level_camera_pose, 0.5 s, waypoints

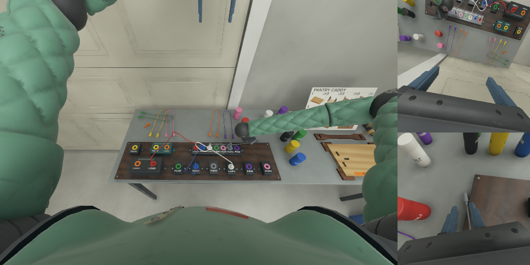R 355 755 485, 57 79 24, 40 0 -92, 27. L 68 182 700, 0 100 0, -100 0 0, 110. Base. Head 0 54. Camera 816, 0 82 58, 100 0 0
R589689371557579524540500408027 L517545425500600500400500500110 B500500500 E500500

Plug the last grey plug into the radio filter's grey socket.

R598697376563573526538500408027 L517546425
